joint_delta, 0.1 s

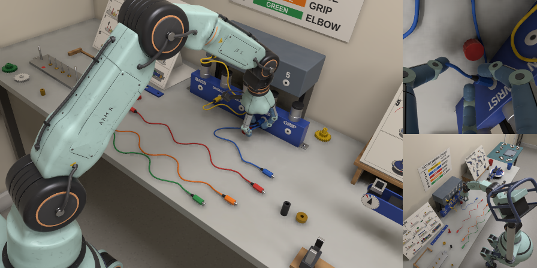R joints 13 25 86 9 43 -19, 582 -120 46, 26 0 -97, 97 1 26, 39, tips 0 -39 147, 18 10 145, -19 10 146. Torso joints 118. Base. Camera -253 -500 729, 63 44 -64, 62 -78 8

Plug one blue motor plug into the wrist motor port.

R500500500500500499493t500500500i494497501m506497501 B500500500
